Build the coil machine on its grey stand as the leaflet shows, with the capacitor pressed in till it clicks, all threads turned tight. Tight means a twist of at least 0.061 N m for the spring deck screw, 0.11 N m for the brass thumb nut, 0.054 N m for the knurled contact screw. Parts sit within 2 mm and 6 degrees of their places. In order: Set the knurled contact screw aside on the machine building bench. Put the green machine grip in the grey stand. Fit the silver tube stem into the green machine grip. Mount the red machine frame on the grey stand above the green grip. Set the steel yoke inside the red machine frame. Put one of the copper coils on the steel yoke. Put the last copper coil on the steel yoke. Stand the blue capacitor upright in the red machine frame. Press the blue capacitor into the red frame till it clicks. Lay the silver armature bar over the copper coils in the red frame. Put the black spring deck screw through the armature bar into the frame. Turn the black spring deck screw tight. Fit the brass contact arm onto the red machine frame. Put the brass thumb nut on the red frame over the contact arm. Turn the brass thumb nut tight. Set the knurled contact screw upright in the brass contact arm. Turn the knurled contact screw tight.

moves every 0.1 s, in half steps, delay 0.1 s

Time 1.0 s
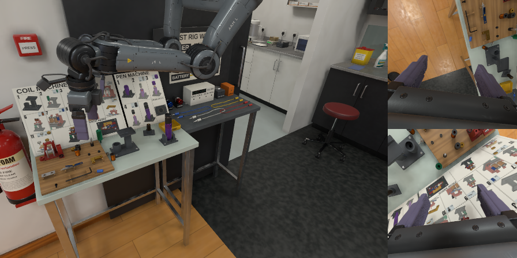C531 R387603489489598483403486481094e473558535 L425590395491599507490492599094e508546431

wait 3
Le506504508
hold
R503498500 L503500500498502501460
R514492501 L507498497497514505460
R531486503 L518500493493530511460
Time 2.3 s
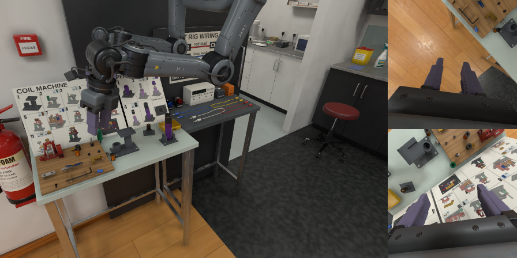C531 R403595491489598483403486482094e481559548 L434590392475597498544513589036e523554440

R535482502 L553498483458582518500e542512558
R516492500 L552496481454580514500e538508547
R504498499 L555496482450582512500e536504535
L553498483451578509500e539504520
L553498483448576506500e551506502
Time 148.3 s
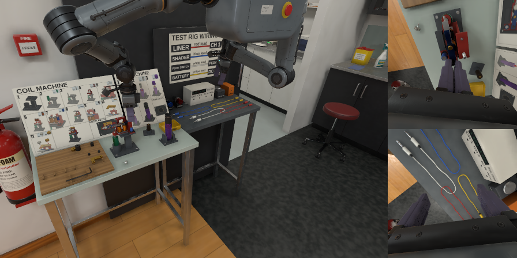C531 R542609577483598511483486598094e605577504 L436624470500600500487500599006e423524404

L498502491500604500500
L498502491498602501500
L495502491498604501500
L494502492499604498500
L492502493499604498500
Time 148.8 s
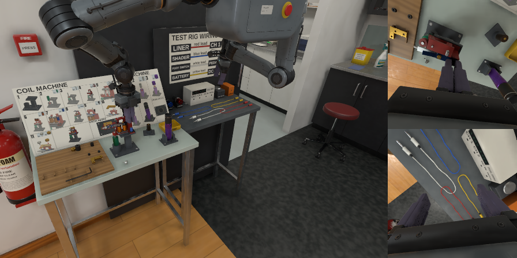C531 R542609577483598511483486598094e605577504 L435624468500600500577500564006e422520403

L492502496500604500500
L493502498501580502500
L497502500500536500500
L498502501498510501500
hold
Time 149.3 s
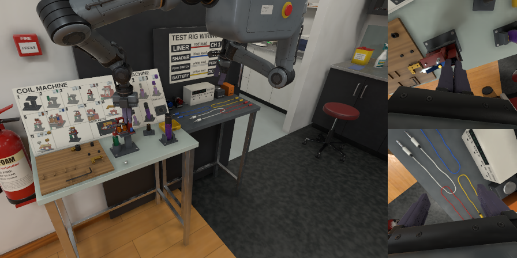C531 R542609577483598511483486598094e605577504 L434624467500600500600500503007e421518403

hold
L500502500500498500510
L500502500500498500505
hold
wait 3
L501502502500476500500
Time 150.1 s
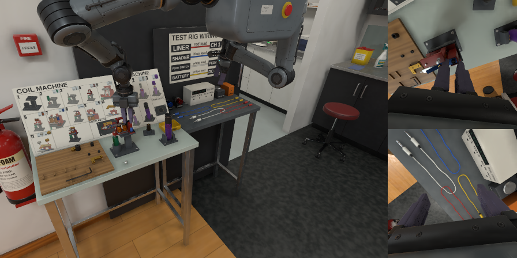C531 R542609577483598511483486598094e605577504 L434624467500600500600500503012e421518403

L504502502500434500500
L507502502500406500500
L508502504500398500500
L507502505500398500500
L506502508500400500500
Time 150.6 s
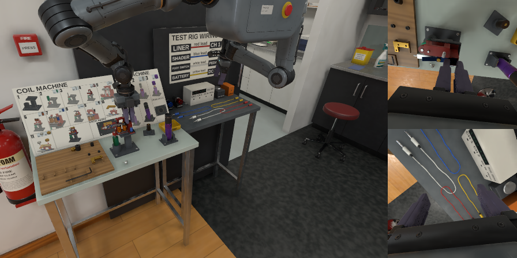C531 R542609577483598511483486598094e605577504 L435624467500600500579500561012e422520403

L506502508500400500500
L505502509500398500500
L502500509500398500500
L501500507500398500500
L498502507500398500500
